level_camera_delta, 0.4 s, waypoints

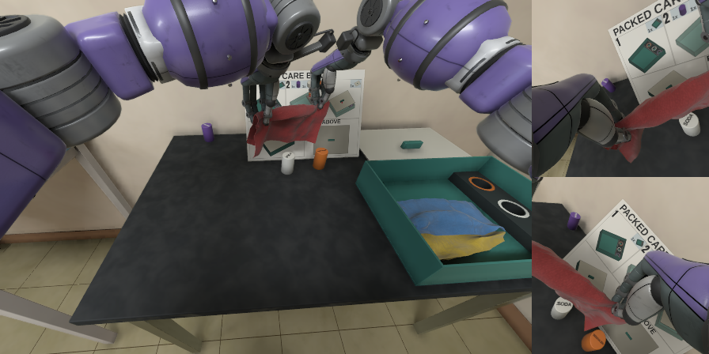R 147 207 530, 0 100 1, -48 0 88, 0, tips 15 40 123, 20 53 125, 4 51 124, -12 48 122. L -5 208 445, 1 100 1, 48 0 -88, 0, tips 14 -35 125, 19 -49 125, 3 -49 126, -13 -48 121. Base. Head 0 42. Camera 442, 0 67 74, 100 0 0

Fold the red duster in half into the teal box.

R502501501500500500500t502514495i500491497m501498499r500501500 L503500500499500500500t503476492i500511495m502508496r500500500 B518460389 E500499
